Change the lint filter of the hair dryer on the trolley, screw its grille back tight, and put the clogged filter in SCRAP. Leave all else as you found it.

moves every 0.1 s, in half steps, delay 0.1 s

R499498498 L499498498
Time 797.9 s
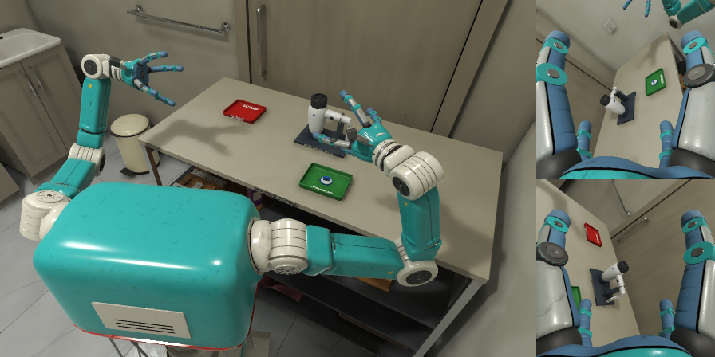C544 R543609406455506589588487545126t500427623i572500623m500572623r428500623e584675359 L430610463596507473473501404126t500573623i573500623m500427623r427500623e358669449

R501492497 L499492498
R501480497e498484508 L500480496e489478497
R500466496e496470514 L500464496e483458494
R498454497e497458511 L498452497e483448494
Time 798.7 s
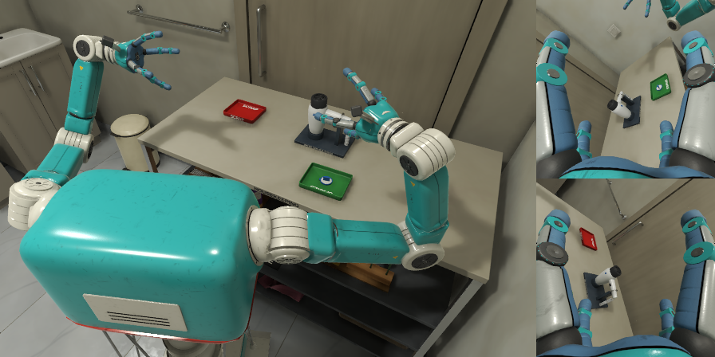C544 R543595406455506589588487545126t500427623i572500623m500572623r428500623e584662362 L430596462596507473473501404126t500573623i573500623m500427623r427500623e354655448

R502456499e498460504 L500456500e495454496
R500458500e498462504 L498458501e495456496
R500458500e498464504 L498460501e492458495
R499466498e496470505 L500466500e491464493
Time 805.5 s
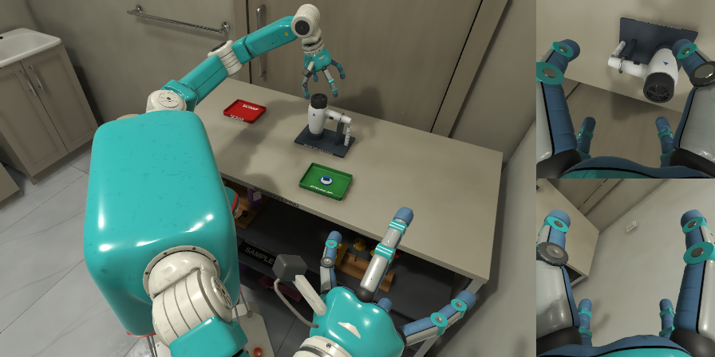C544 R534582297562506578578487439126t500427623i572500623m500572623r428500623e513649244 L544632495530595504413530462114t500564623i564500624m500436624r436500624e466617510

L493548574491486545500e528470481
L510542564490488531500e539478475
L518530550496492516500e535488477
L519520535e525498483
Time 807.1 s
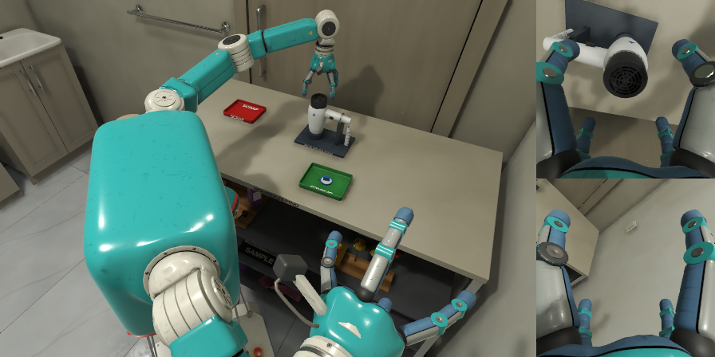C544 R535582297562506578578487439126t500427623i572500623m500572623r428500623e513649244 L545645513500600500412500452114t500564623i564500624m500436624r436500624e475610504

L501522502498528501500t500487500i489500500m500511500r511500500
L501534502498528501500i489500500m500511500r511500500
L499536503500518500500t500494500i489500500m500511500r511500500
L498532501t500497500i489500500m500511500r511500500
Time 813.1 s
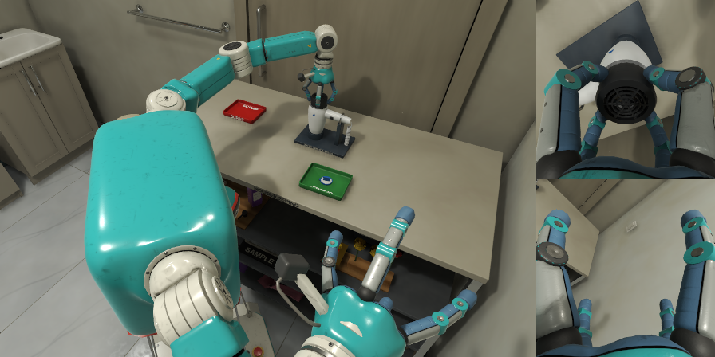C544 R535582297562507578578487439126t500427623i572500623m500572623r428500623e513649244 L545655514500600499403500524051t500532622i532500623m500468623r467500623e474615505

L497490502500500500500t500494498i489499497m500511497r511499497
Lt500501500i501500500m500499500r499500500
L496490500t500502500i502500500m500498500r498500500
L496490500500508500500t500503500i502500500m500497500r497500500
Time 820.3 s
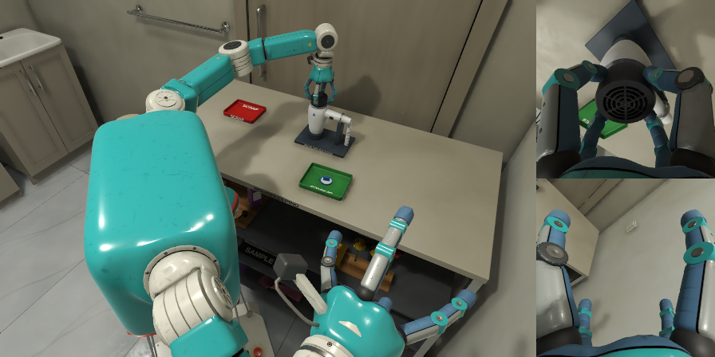C544 R535582297562506578578487439126t500427623i572500623m500572623r428500623e513649244 L545655514500600500529500596051t500532623i532500623m500467623r467500623e474614505

L499492498500392500500
L499492498500392500500
L499492498500390500500
L499490498500390500500
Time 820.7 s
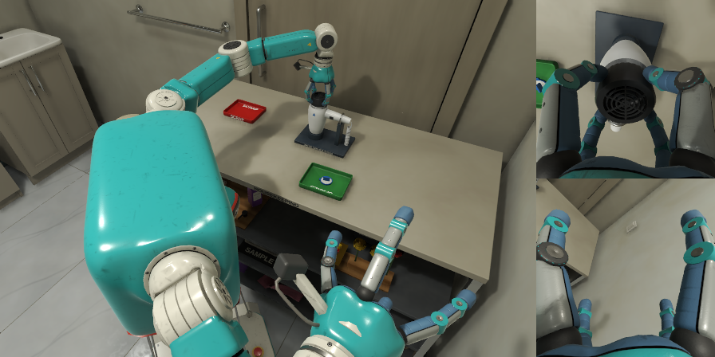C544 R535582297562506578578487439126t500427623i572500623m500572623r428500623e513649244 L545654514500600500450500587051t500532623i532500623m500467623r467500623e474614505

L499490498500390500500
L499492498500416500500
L499492498500460500500
hold
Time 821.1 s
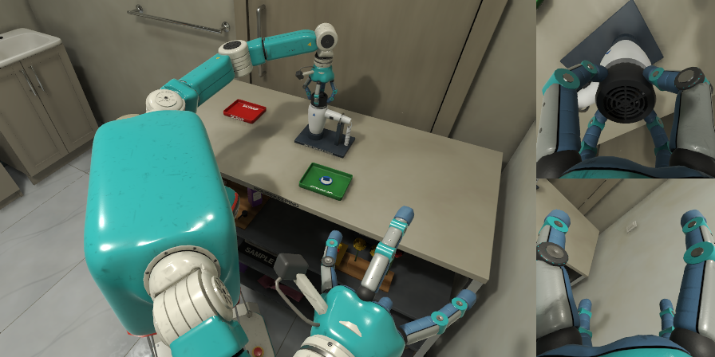C544 R535582297562506578578487439126t500427623i572500623m500572623r428500623e513649244 L545654514500600500404500529051t500532623i532500623m500467623r467500623e474614505

hold
L500492500500498500500t500481493i474501489m499527488r527501489
Lt500493498i490500497m500510497r510500497
L499490498t500501500i501500500m500499500r499500500
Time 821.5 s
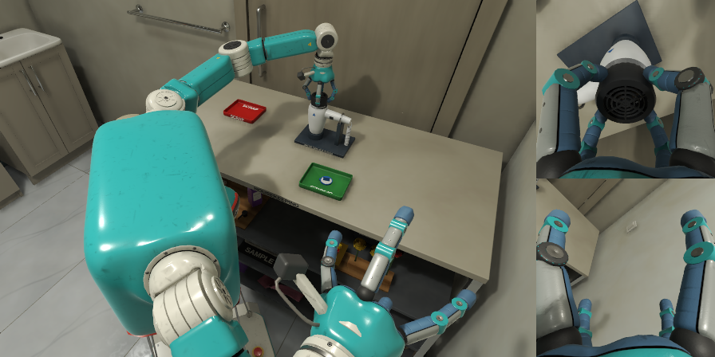C544 R535582297562506578578487439126t500427623i572500623m500572623r428500623e513649244 L545654514500600500403500524052t500532623i532500623m500467623r467500623e474614505

L499490498500508500500t500502500i502500500m500498500r498500500
L500492500500538500500t500503500i503500500m500497500r497500500
L497498499500568500500t500503500i503500500m500496500r496500500
L497502499500582500500t500505500i505500500m500495500r495500500
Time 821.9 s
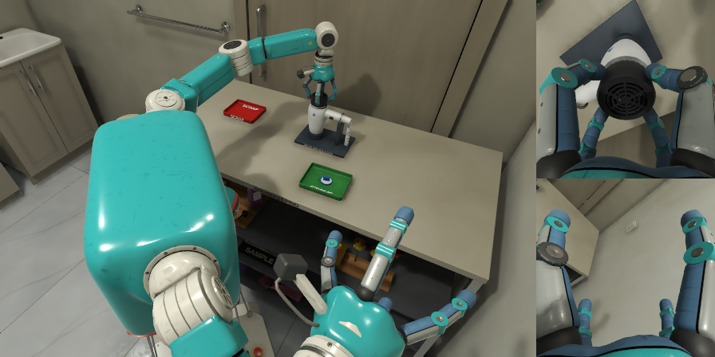C544 R535582297562506578578487439126t500427623i572500623m500572623r428500623e513649244 L545653514500600500406500535057t500536623i535500623m500465623r465500623e475614505

L498502501500586500500
L498500501500586500500m500497500
L497498499500584500500t500501500
L497498499500584500500
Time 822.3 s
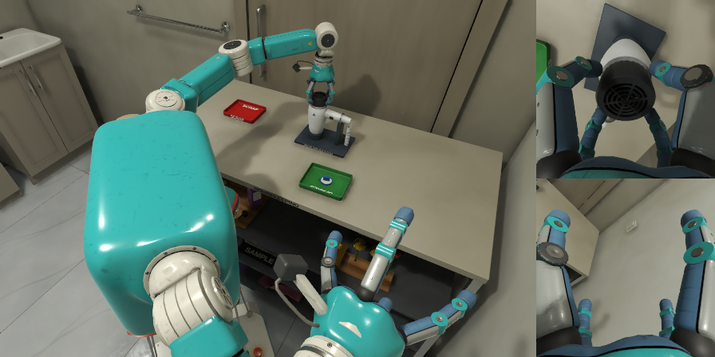C544 R535582297562506578578487439126t500427623i572500623m500572623r428500623e513649244 L545654514500600500446500584066t500540623i539500623m500461623r460500623e474614505

L498498501500580500500
L498498501500550500500
L499498498500518500500
hold
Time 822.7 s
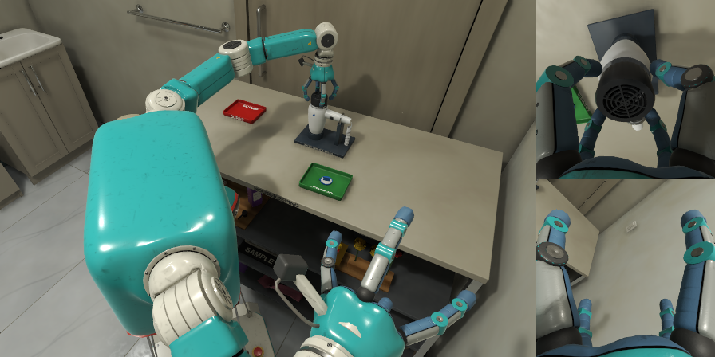C544 R535582297562506578578487439126t500427623i572500623m500572623r428500623e513649244 L545654514500600500496500600067t500540623i540500623m500460623r460500623e474614505

hold
Lt500496500i496500500m500504500r504500500
L498496501t500488500i488500500m500512500r512500500
hold
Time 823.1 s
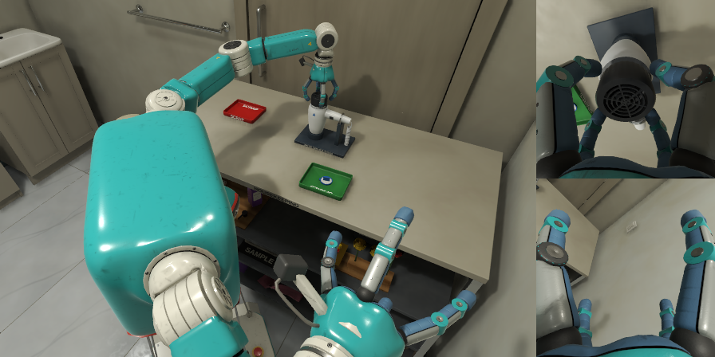C544 R535582297562506578578487439126t500427623i572500623m500572623r428500623e513649244 L545654514500600500497500600066t500540623i539500623m500460623r460500623e474614505

Lt500497499i495500499m500506499r505500499
Lt500490496i484500494m500517494r516500494
Lt500480492i470500487m500530487r529500487
L497498499500494500500t500474489i464500482m500536481r536500482
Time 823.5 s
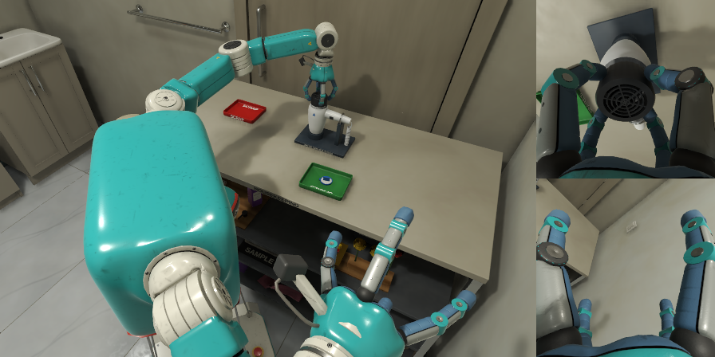C544 R535582297562506578578487439126t500427623i572500623m500572623r428500623e513649244 L545654514500600500497500600054t500533623i534500623m500466623r467500623e474614505

L497496499500464500500m500535482r535500483
L498494501500432500500
L499494498500416500500t500476490r534500483
L499494498500414500500
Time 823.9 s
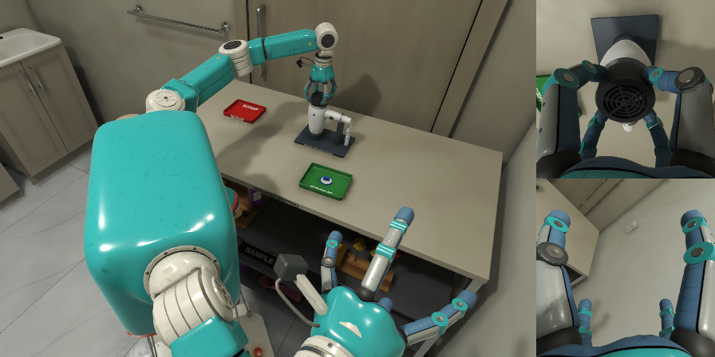C544 R535582297562506578578487439126t500427623i572500623m500572623r428500623e513649244 L545654514500600500471500596051t500532622i532500622m500467623r468500622e474614505

L497492499500414500500
L499492498500414500500
L500492500500414500500
L500492500500420500500
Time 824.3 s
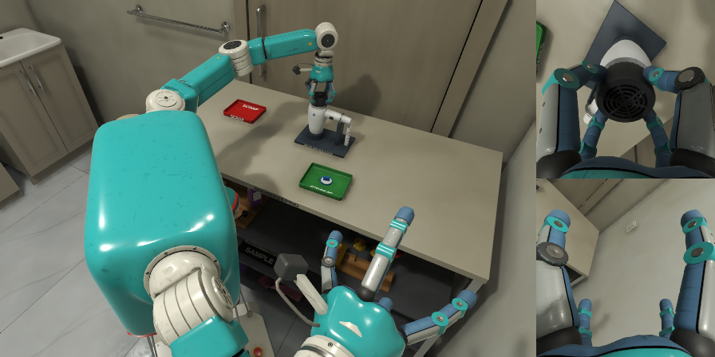C544 R535582297562506578578487439126t500427623i572500623m500572623r428500623e513649244 L545654514500600500419500558051t500532622i532500622m500468623r468500622e474614505

L497494499500450500500
L497498499
hold
hold
